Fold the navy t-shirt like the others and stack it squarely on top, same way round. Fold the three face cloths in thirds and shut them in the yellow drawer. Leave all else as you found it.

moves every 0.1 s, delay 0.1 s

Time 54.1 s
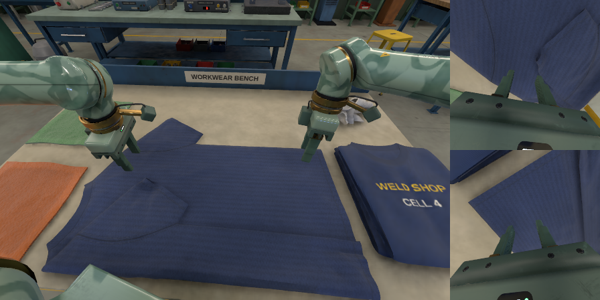C549 R555591327494598483470482406045e595525275 L441589324500600507501507400045e377524286 E519549

L478495519503491499500e492509488
L475495520502490499500e491512487
L473496521502490498500e493515487
L472498521501489498500e493519489
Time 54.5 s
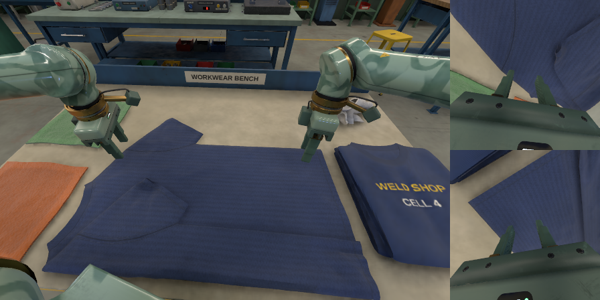C549 R555591327494598483470482406045e595525275 L430587333501599511515510402045e373529281 E519549

L473500519500489497500e494523491
L474503518500490496500e496525492
Re500501500 L477506518499492495500e499528496
L482509518498493495500e503532502
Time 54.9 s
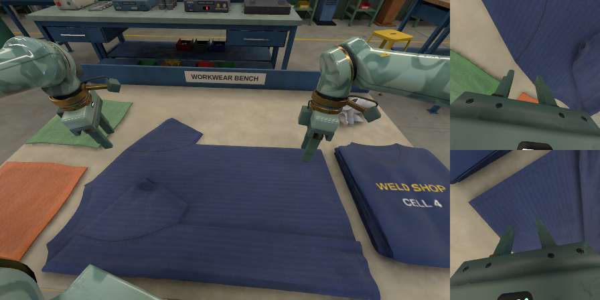C549 R555591327494598483470482406045e595525275 L419588341507599510530508405045e372540278 E519549

L490511518497495495500e507531508
L496514518497497494500e510530511
L503514519497500494500
L510512520496502495500
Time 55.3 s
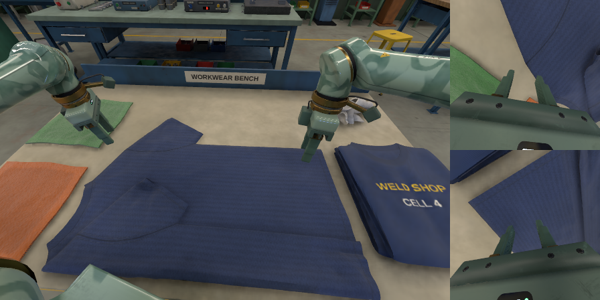C549 R555591327494598483470482406045e595525275 L416593348515599506535501406045e374551281 E519549

L516509521496504496500e522519526
L521506522497506497500e524513528
L525501523498508499500e527508530
L528496524499509500500e529503532
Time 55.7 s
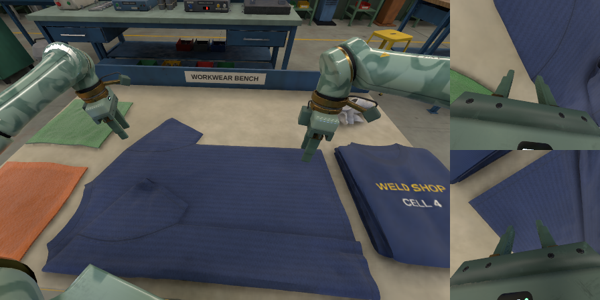C549 R555591327495598483470482406045e595525275 L425597359521598498526492404045e387561295 E519549

L528491524500510501500e529497531
L528487522500510503500e529492529
L527482522501510504500e530487528
L524479520502510505500e528484524
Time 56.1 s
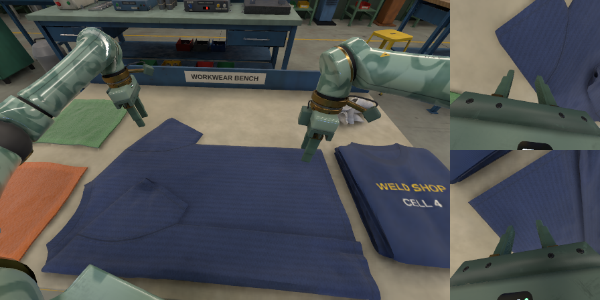C549 R555591327495598483470482406045e595525275 L436593368518598494513492401045e397559305 E519549

L520477518503509505500e526482522
L517476516503508506500e523481518
L515475514503506506500e521480515
L513476513503505506500e520481512
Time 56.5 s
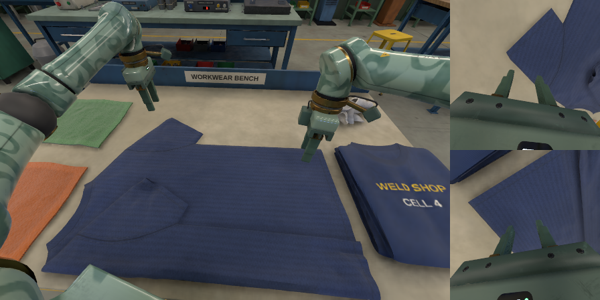C549 R555591327495598483470482406045e595525275 L444583376509599495500495400045e408551315 E519549

L509478510503505505500e516483509
L506482507503504504500e511486506
L505486505503502503500
L503490503502501502500
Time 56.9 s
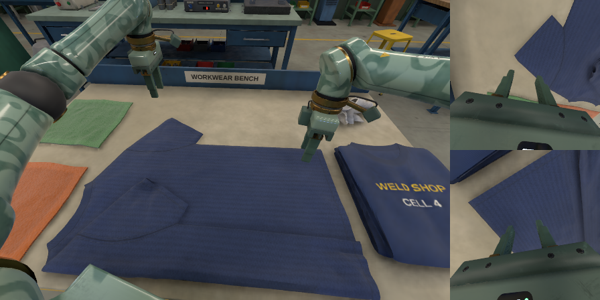C549 R555591327494598483470482406045e595525275 L448575380501600499494500400045e416543320 E519549

L502495501501501501500
hold
hold
R510505506503497500500 L500513499
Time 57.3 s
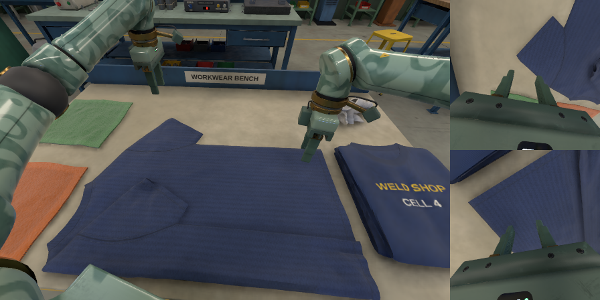C549 R555591327494598483470482406045e595525275 L449574381500600500493500400045e417542320 E519549

R521512512505493499500 L500528499
R526515515506492499500 L501534500
R526515516506492499500 L501534500
R525514515506492499500 L501533499500500500500
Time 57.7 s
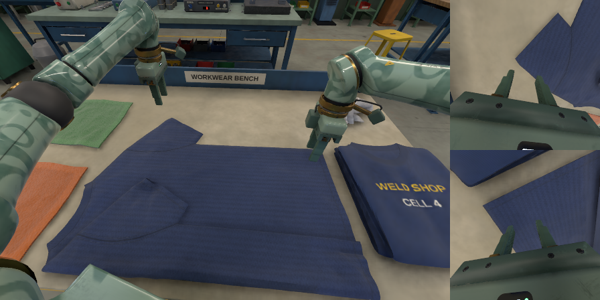C549 R565597333497599490480490403045e597528274 L449587381500600500494500400045e417550319 E519549

R525514515506492499500 L500532499
R525514515507492498500 L500532499
R523513514506492498500 L501531499
R514508508504495499500 L500519499
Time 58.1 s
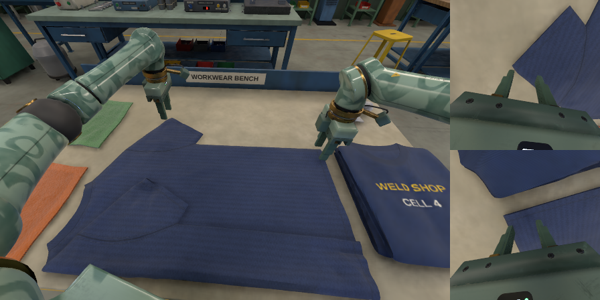C549 R576603340500600499492499400045e599532273 L449601381500600500494500400045e417558317 E519549

R505502503 L500506499500501500500
L500499499
L500499499500500500500
L500499500
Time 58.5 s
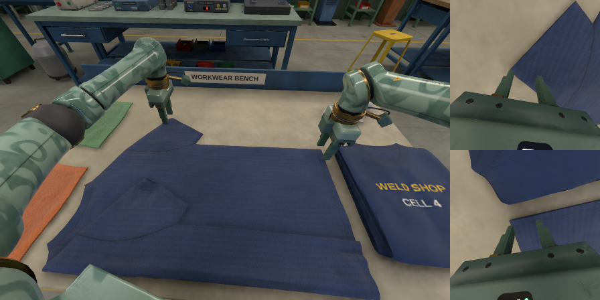C549 R577604341500600500493500400045e600533273 L449603381500600500493500400045e417558317 E519549

hold
hold
R499499500
hold
hold
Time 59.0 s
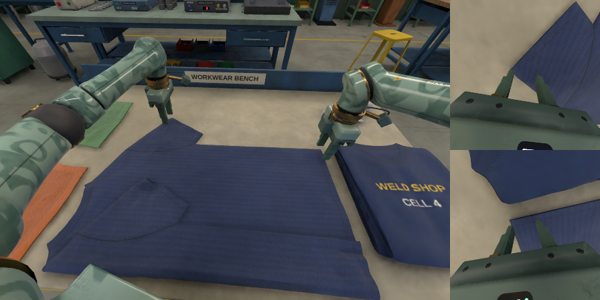C549 R577604341500600500493500400045e599533273 L450603381500600500493500400045e417558317 E519549

hold
R500509500 L499509498
R499517501 L498518497
R499514501 L498514498
hold
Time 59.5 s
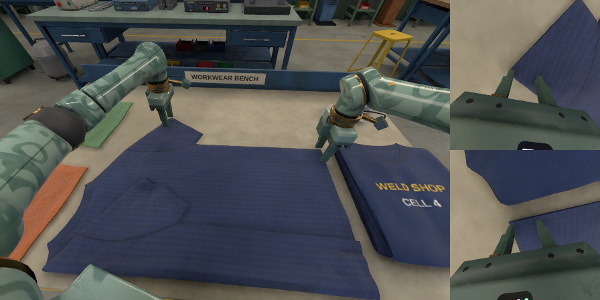C549 R577609341500600500493500400045e598536274 L449608380500600500493500400045e417561316 E519549

hold
hold
hold
R500501500 L500501500
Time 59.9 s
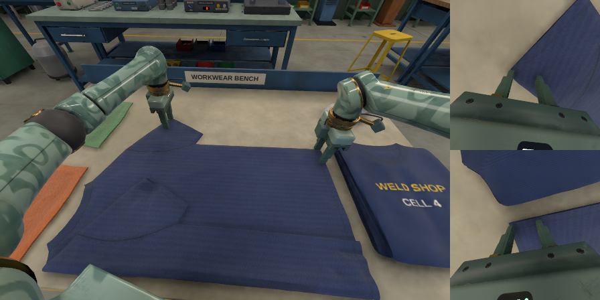C549 R577609341500600500493500400045e598536274 L449608380500600500493500400045e417561316 E519549

R500502500 L500502499
R500502499 L500502499
R500502499 L500502500
R500503499 L500503500
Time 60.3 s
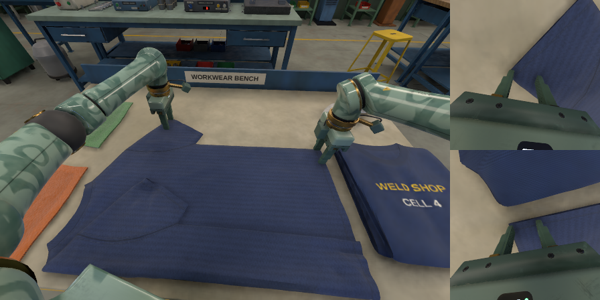C549 R577610341500600500493500400045e598536274 L449609380500600500493500400045e417561316 E519549

R500503500 L500503499
R500502500 L500503499
R500503500
hold
hold
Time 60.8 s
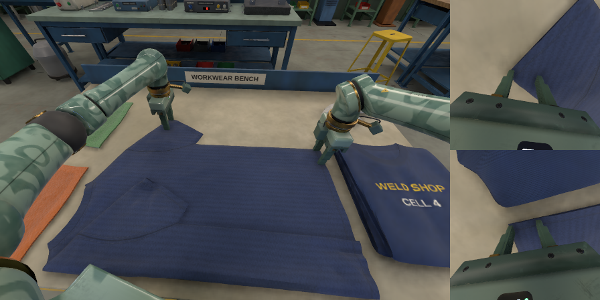C549 R577611342500600500493500400045e598537275 L449610381500600500493500400045e417562316 E519549

hold
R500503500500500501494 L500503499500500500495
R500502499
R500502499500500500495 L500503499499500500490
R500503499 L499503498
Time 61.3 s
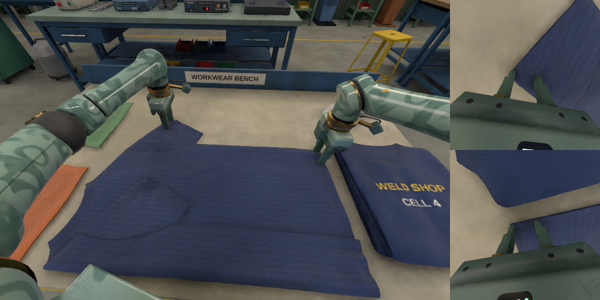C549 R577611341500600500493500400034e598537275 L449610381500600500493500400033e417562316 E519549

R500503499500500500494 L499503498500500501495
R500502498
R500502498500500500494 L500503498499500500494
L499504498499500500500
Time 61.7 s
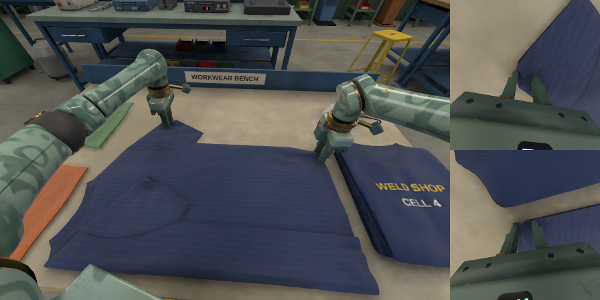C549 R577611341500600500493500400022e599537274 L449610380500600500493500400023e416562316 E519549

R500503499500500500495 L499503498500500500494
R500503498
R500502498500500500494 L499504498499500501495
hold
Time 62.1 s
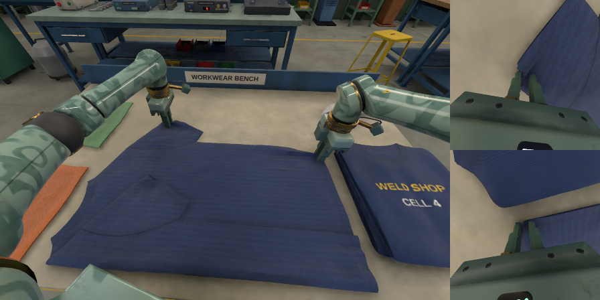C549 R577611340500600500493500400012e599537274 L449610380500600500494500400012e416562316 E519549

R500503499500500500494 L499503498500500501494
R500503498500500500494 L499503497500500500494
hold
R500502498 L499503498
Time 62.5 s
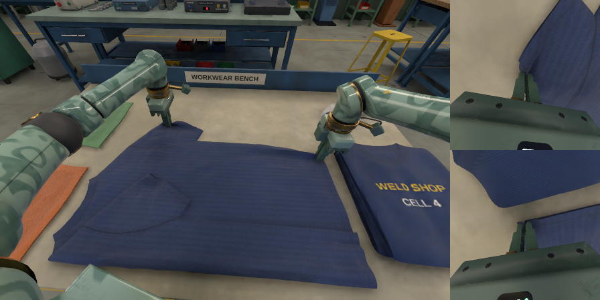C549 R577611340500600501494501400005e600537274 L449610379500600501494501400005e415562315 E519549

R500502497
R500503498500500500490 L499503498
hold
hold
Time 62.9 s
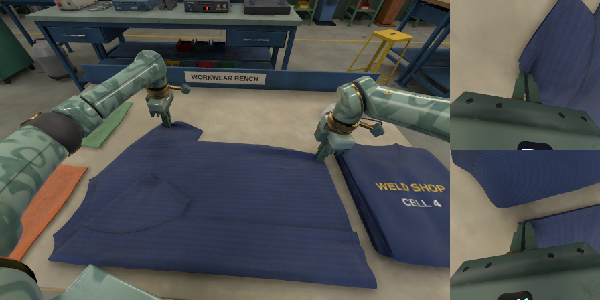C549 R577611340500600501494501400004e600537273 L449610379500600501494501400005e415562315 E519549

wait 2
R500497497502501500500 L499492494501501501500
R499492495504501500500 L499481489502501501500
R499489494505500501500 L499475487503500500500
R500489494504500500500 L499475486503500500500
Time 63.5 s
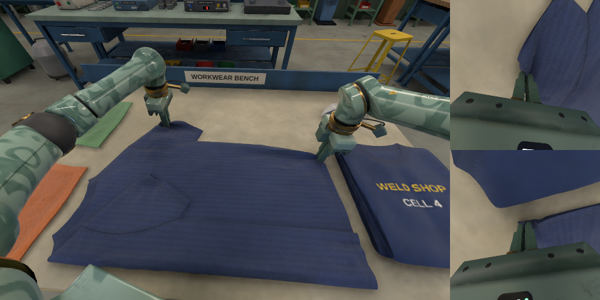C549 R576609338500600505493505400004e604535270 L449604375499600503493503400005e410560313 E519549

R500491495504500500500 L499477486502500500500
R499492495504500500500 L499477486501500499500
R500492494504501500500 L499477486501500499500
R500492494504500500500 L499477486502500500500
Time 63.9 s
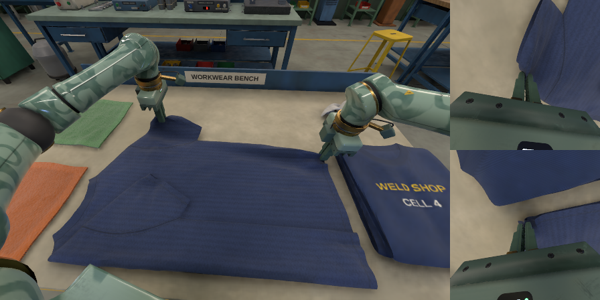C549 R576605336500600510493510401004e607533268 L448595370500600506493506400005e405556312 E519549

R500492494504500500500 L499478483502500500500
R500492493504500500500 L498480479502500500500
R499492491504500499500 L498480476502500500500
R499492491505500499500 L498480476502500499500
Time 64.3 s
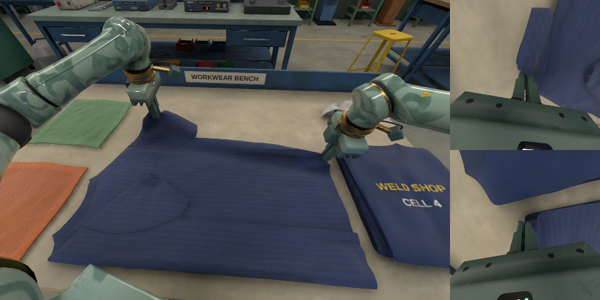C549 R576602333501599517493517402004e612530263 L448585362500599511493510401005e396550308 E519549

R499492492505500500500 L498480477
R500492491505500500500 L498481477501500500500
R500494491504500500500 L499485476501500500500
R499496490504500500500 L499489475501500500500
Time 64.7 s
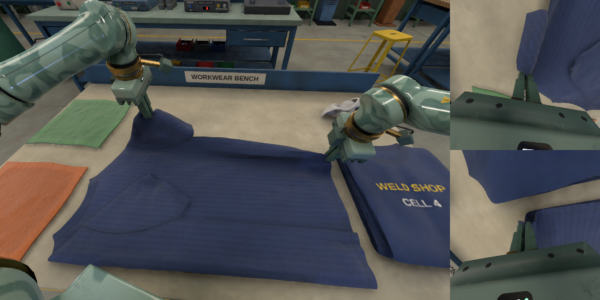C549 R576598330501597524493524403004e617529258 L447577352500599514493513401005e390545304 E519549

R499497490505500500500 L498490475501500499500
R499496490505500500500 L498491475501500499500
R500496490504500499500 L498491475501500500500
R500496491504500499500 L498492477501500500500
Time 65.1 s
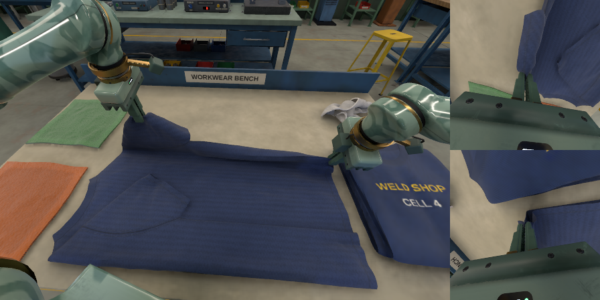C549 R575597326501595530493531405004e620528254 L446572341501599516493516402005e385541299 E519549

R499498494503500500500 L499495486
L500498495
hold
hold
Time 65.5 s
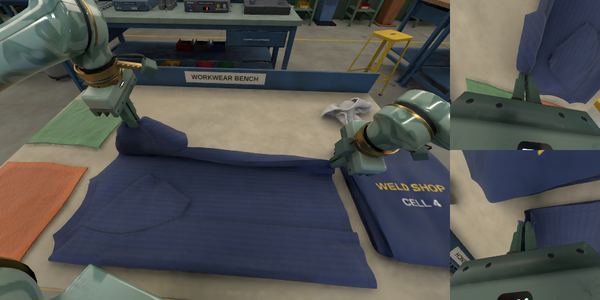C549 R575596324502594534494534406004e621528252 L446571336501599517493517402005e384540297 E519549

hold
hold
hold
hold
